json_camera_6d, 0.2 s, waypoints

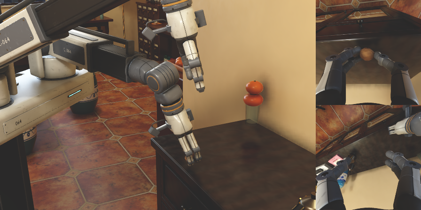R 82 -58 809, 28 90 32, -2 -33 94, 81, tips 0 -50 145, 12 48 147, -12 49 147. L 90 141 1065, 32 86 39, -27 -31 91, 26, tips 0 21 145, 12 -24 146, -12 -21 146. Camera 522, -2 -94 -33
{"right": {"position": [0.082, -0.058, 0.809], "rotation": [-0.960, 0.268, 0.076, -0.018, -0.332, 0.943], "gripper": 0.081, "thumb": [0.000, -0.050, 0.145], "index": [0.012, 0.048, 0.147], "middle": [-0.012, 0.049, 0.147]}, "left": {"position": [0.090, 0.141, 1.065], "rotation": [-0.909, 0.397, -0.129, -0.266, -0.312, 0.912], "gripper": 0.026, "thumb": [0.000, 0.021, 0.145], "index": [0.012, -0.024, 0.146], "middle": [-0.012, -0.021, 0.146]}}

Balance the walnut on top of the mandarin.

{"right": {"position": [0.082, -0.058, 0.809], "rotation": [-0.961, 0.268, 0.075, -0.018, -0.332, 0.943], "gripper": 0.082, "thumb": [0.000, -0.050, 0.145], "index": [0.012, 0.049, 0.147], "middle": [-0.012, 0.049, 0.147]}, "left": {"position": [0.108, 0.112, 1.081], "rotation": [-0.909, 0.397, -0.129, -0.267, -0.314, 0.911], "gripper": 0.012, "thumb": [0.000, 0.017, 0.144], "index": [0.012, -0.021, 0.146], "middle": [-0.012, -0.018, 0.146]}}
